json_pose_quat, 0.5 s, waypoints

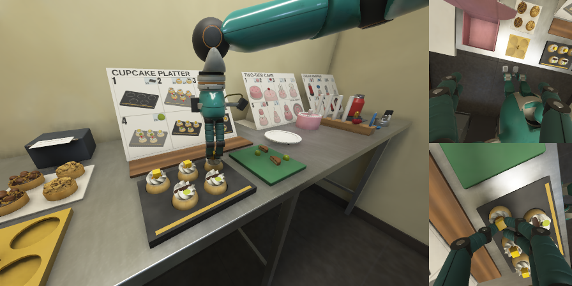R 437 -262 64, 0 0 -100, -88 48 1, 8, tips 0 -12 146, 12 14 147, -12 11 146. L 382 215 412, -1 -1 -100, 0 -100 1, 126, tips 0 75 145, 12 -74 147, -12 -74 147. Base. Head -39 24. Camera 179 -59 233, 71 -58 -41, -63 -77 0
{"right": {"position": [0.437, -0.262, 0.064], "rotation": [0.001, 0.512, -0.859, -0.003], "gripper": 0.008, "thumb": [0.000, -0.012, 0.146], "index": [0.012, 0.014, 0.147], "middle": [-0.012, 0.011, 0.146]}, "left": {"position": [0.382, 0.215, 0.412], "rotation": [0.003, 1.000, 0.000, -0.003], "gripper": 0.126, "thumb": [0.000, 0.075, 0.145], "index": [0.012, -0.074, 0.147], "middle": [-0.012, -0.074, 0.147]}, "base": [0.000, 0.000, 0.000], "head": [-0.687, 0.420]}

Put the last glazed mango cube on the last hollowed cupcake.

{"right": {"gripper": 0.012, "thumb": [0.000, -0.015, 0.146], "index": [0.012, 0.016, 0.147], "middle": [-0.012, 0.014, 0.146]}}
